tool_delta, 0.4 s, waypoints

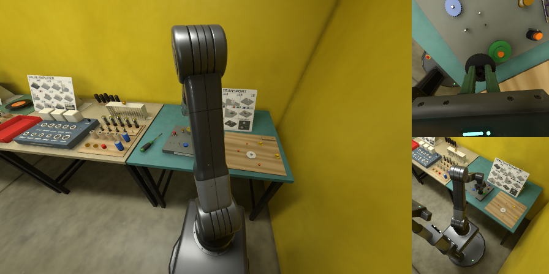R -17 568 572, 1 100 0, 59 0 81, 16. Base. Head 8 43. Camera 1527, 0 69 72, 100 0 0

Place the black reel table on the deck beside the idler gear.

R567477513500501500485 B500500500
